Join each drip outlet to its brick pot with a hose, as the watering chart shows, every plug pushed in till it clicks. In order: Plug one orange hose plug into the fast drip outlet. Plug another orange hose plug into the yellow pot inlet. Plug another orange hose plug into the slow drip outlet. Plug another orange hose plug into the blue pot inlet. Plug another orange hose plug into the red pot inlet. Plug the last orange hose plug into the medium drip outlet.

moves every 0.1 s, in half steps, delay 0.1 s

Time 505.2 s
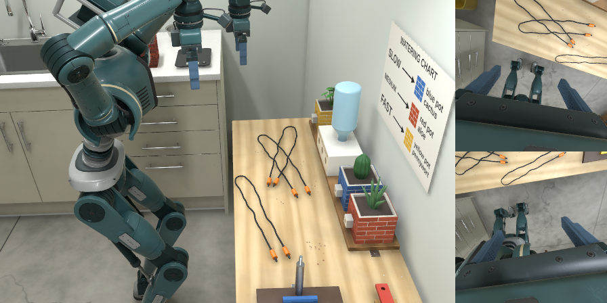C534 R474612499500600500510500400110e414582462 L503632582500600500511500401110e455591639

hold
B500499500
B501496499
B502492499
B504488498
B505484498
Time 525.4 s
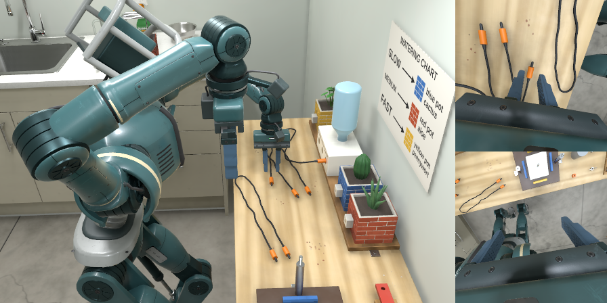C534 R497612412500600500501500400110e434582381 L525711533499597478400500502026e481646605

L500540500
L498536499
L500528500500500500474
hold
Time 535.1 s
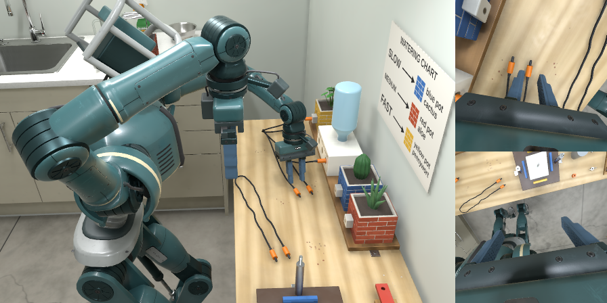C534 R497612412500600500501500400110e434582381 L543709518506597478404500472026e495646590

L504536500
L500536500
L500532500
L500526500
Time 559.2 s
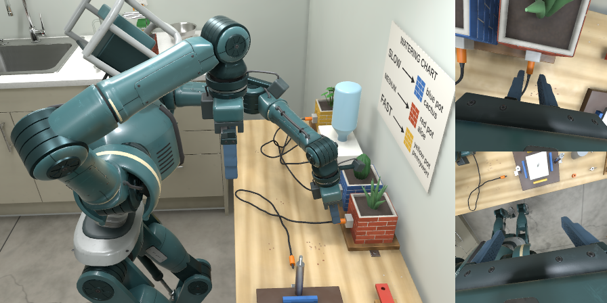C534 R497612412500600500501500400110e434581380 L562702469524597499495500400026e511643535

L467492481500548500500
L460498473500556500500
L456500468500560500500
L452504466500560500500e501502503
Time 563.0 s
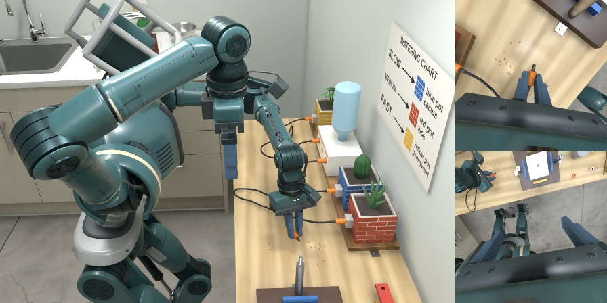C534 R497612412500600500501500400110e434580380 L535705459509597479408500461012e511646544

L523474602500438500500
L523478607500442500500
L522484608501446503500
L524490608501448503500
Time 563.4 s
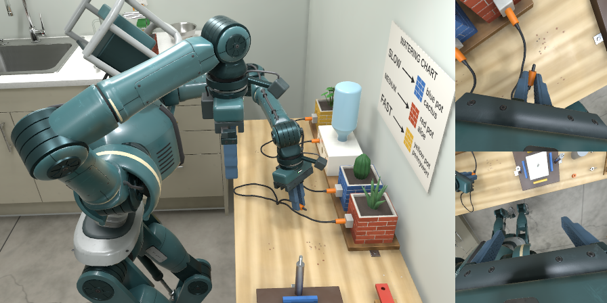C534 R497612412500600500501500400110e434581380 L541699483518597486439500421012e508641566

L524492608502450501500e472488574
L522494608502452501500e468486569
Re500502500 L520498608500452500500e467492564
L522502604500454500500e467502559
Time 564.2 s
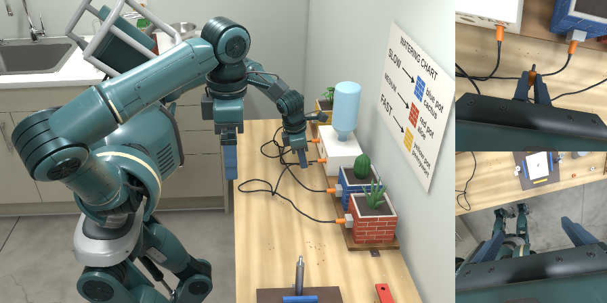C534 R497612412500600500501500400110e434581380 L551698529523597500500500400012e494639592

L525520599500498500500
L529526592
L527534579
L523536552
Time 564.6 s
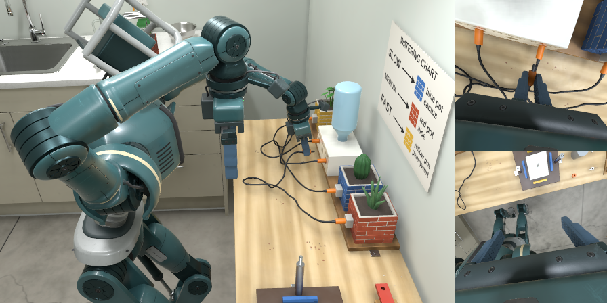C534 R497612412500600500501500400110e434581380 L556703549522597500502499400012e487642600

L518534529503500499500
L510520510
hold
hold
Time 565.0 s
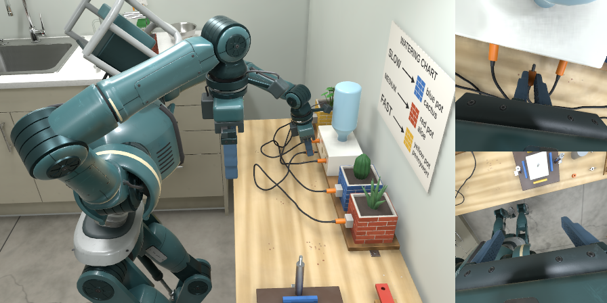C534 R497612412500600500501500400110e434581380 L559708554523597501502500400012e487644599

hold
hold
L508500511498500499500
L514500519499502497500
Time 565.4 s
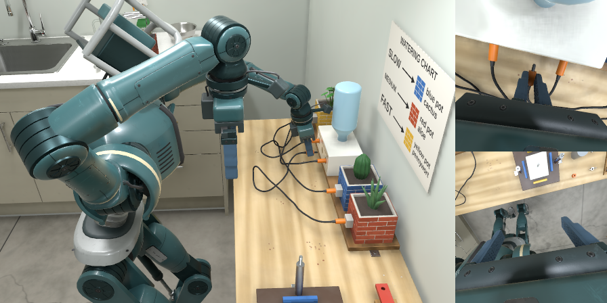C534 R497612412500600500501500400110e434581380 L559708555523597501502500400012e487644599

L515500513
L514498503
L514498499
L516500500
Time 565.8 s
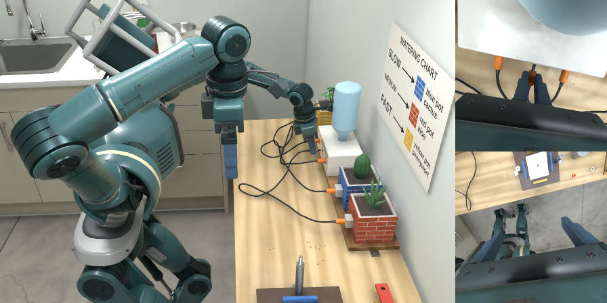C534 R497612412500600500501500400110e434581380 L563708557524597500501500400012e487645599

L520500502
L523498499
L527500501
L530500501
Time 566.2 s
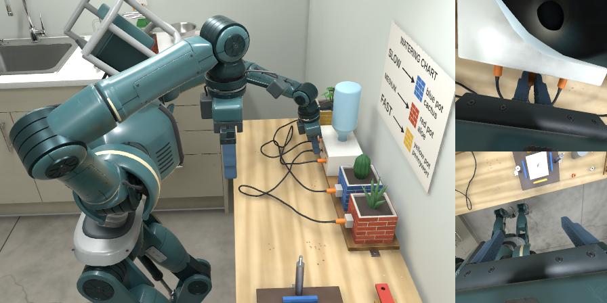C534 R496612412500600500501500400110e434581380 L565708557522598500501500400012e489645597

L534500501
L538500501
L534500501
L531500502
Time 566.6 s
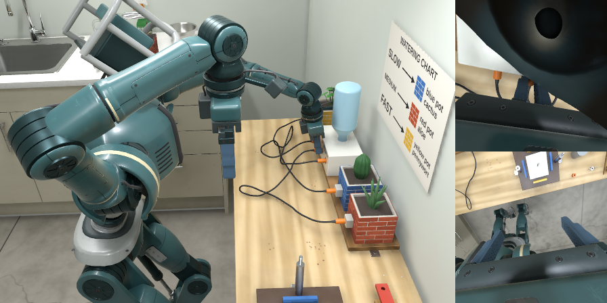C534 R496612412500600500501500400110e434581380 L567708557520598500501500400012e491645595

L522500501
L512500500e493494508
L504500500e489492512
L498500499
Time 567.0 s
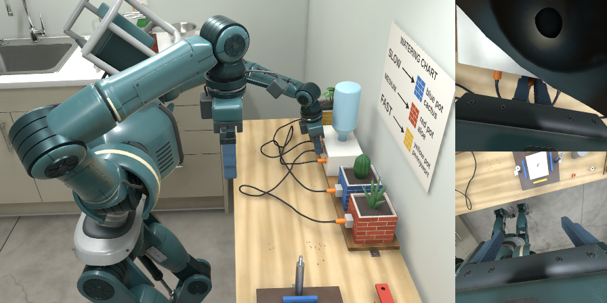C534 R497612412500600500501500400110e434580380 L567708557522598500501500400012e491645596

L496500500
hold
hold
L498498499
hold
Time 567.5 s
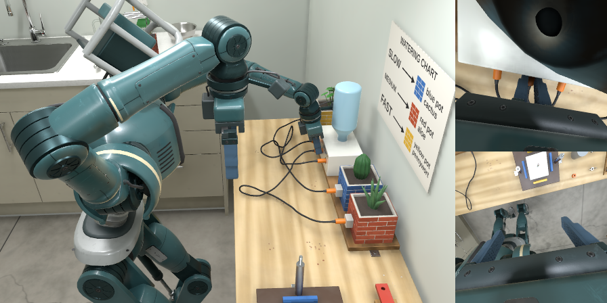C534 R497612412500600500501500400110e434581380 L567708557524597500501500400012e490644597

hold
L497498501
L497498501500500500520
hold
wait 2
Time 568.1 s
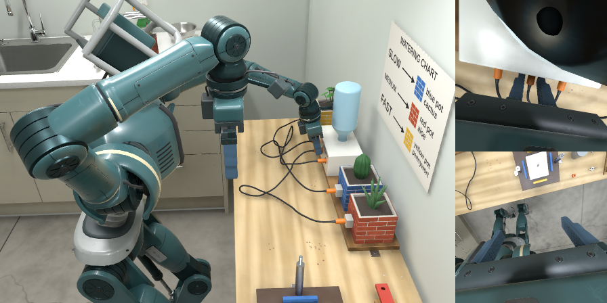C534 R497612412500600500501500400110e434581380 L566708557524597500501500400027e489644597

hold
L494484499
L487464499
L475446500
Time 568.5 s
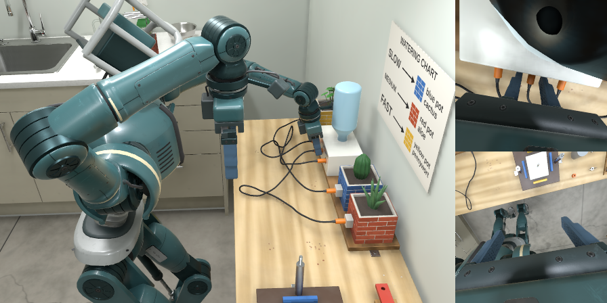C534 R497612412500600500501500400110e434581380 L565706557524597500501500400032e488643598

L462440499
L452438500
L445440499
L447450500
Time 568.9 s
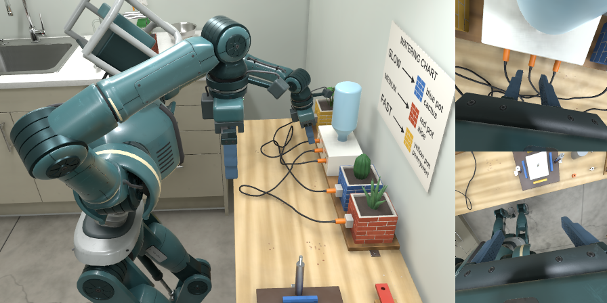C534 R497612412500600500501500400110e434581380 L557693557524597500501500400032e482638604

L454462500
L473478499
L491494500
L498500499
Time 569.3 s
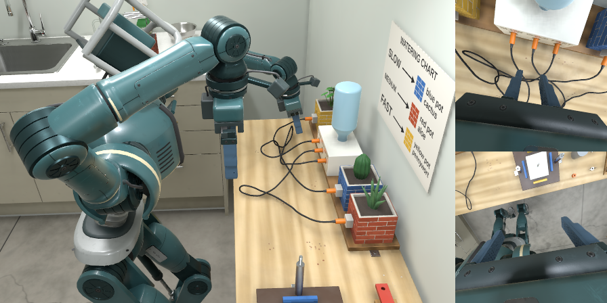C534 R497612412500600500501500400110e434581380 L549685557524597500501500400032e478637606

hold
L500500500
hold
hold
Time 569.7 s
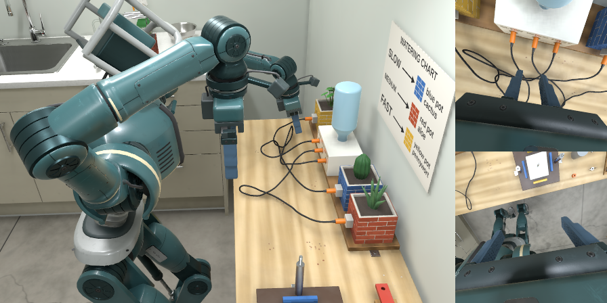C534 R497612412500600500501500400110e434581380 L548685557524597500501500400032e478637606

hold
hold
hold
hold
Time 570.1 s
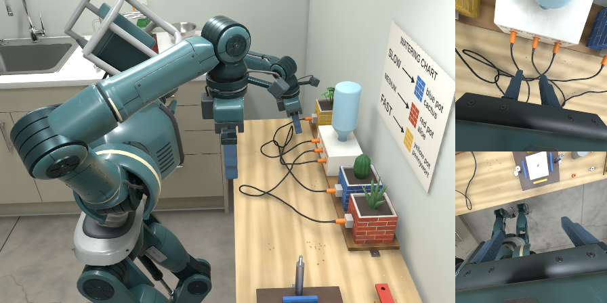C534 R497612412500600500501500400110e434581380 L548686557524597500501500400032e478637606

done
